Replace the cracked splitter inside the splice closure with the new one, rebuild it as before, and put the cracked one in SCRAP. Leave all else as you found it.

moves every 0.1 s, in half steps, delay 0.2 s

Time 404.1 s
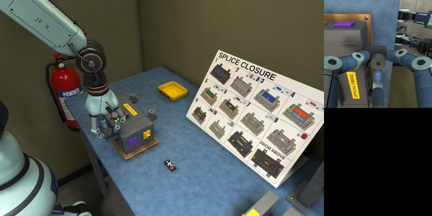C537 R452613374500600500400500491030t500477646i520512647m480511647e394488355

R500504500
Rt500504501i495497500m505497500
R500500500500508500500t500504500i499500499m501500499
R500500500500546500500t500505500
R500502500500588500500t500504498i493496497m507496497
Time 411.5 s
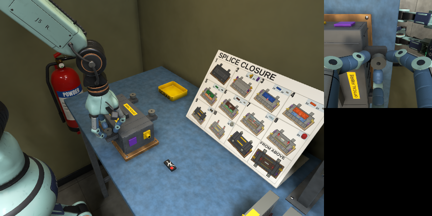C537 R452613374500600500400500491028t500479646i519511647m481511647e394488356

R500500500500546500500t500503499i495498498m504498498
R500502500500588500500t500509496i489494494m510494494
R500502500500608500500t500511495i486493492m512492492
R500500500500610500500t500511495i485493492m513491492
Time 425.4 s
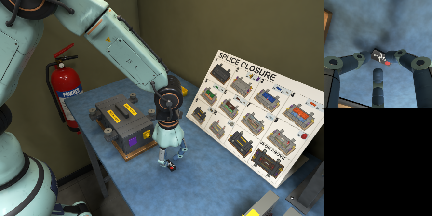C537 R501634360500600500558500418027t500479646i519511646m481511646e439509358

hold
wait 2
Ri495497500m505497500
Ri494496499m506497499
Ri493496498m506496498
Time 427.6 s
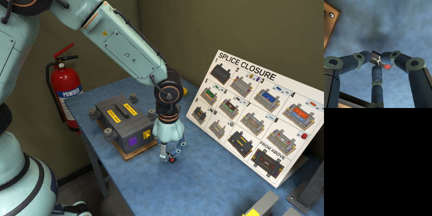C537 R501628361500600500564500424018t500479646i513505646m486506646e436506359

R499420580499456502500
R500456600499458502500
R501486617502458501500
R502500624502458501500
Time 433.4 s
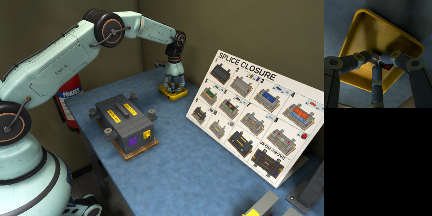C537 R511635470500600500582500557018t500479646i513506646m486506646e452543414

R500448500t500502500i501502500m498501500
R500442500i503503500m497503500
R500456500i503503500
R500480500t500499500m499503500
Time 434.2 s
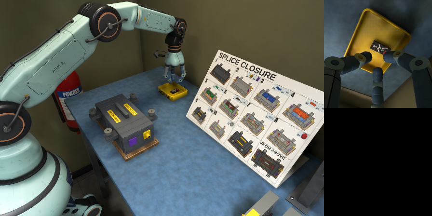C537 R512623470500600500582500557023t500480646i517509646m483510646e451538412

R491460492t500477500i520512500m479512500
R484436485
R476422475
R463416462
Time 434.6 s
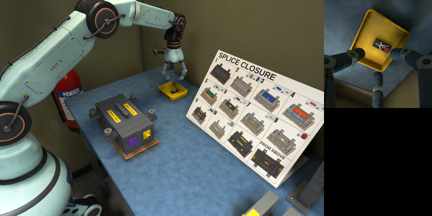C537 R510617469500600500582500557055t500464646i530518647m470517647e450535411

R453422451m499501500
R448428448
R448438448
R455448452
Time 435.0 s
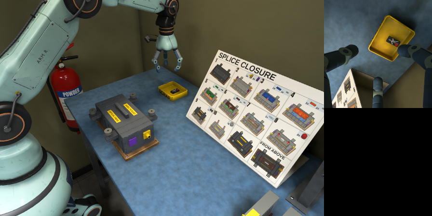C537 R501599460501600500582499557070t500457646i537522647m463522647e442519402

R461458461
R472470473
R483480482
R492492490
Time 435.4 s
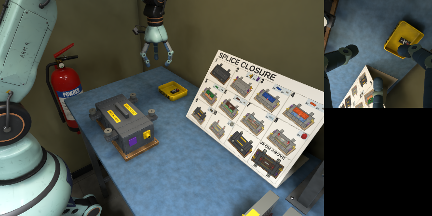C537 R492588451501600500582499557070t500457646i537522647m463522647e432506392

hold
R500500500
hold
hold
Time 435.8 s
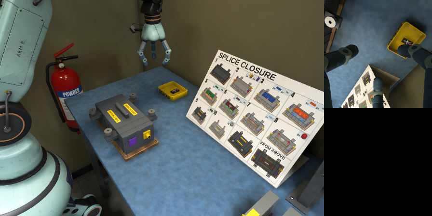C537 R490587449500600500582500557070t500457646i537522647m463522647e430503390

hold
hold
hold
hold
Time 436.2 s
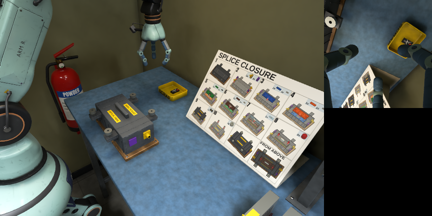C537 R490587449500600500582500557070t500457646i537522647m463522647e430503390

hold
hold
hold
hold
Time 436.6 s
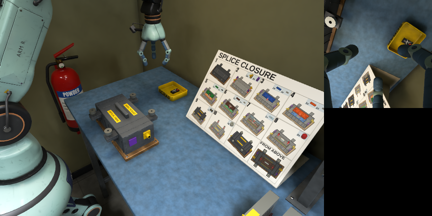C537 R490587449500600500582500557070t500457646i537522647m463522647e430503390

done
